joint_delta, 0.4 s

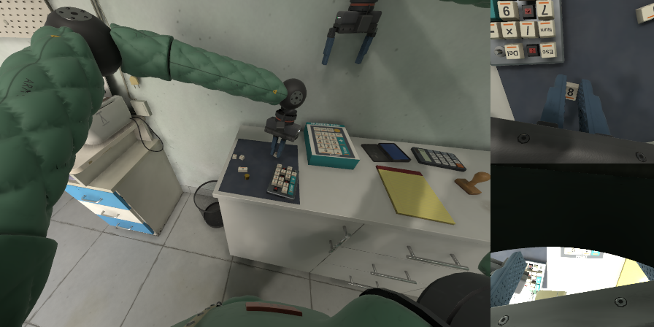R joints 131 57 -114 98 -68 98 -142, 741 -406 326, 0 0 -100, 0 -100 0, 110. L joints 107 7 -106 103 -67 81 48, 598 -179 60, -15 14 -98, 66 76 0, 15. Torso joints 464. Camera 143 -14 466, 71 -7 -70, -11 -99 0

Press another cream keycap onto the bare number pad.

R500499500499500501500500 L498491523541429546164495 T499
